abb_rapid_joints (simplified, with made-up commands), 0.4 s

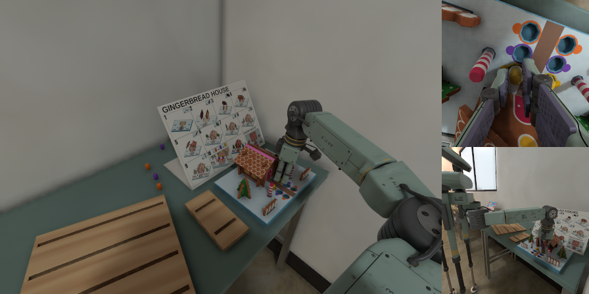R joints 79 99 -88 81 -79 91 134, 701 -350 49, 5 6 -100, -74 67 0, 15. Torso joints 612. Base. Camera 242 -20 539, 80 -19 -57, -23 -97 0
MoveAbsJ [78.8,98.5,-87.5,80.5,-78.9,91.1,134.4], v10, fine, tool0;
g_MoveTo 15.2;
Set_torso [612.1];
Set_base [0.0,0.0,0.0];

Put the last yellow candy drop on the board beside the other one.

MoveAbsJ [79.0,98.0,-88.1,81.1,-79.6,90.2,134.6], v30, fine, tool0;
g_MoveTo 9.9;
Set_base [0.0,-0.2,0.0];
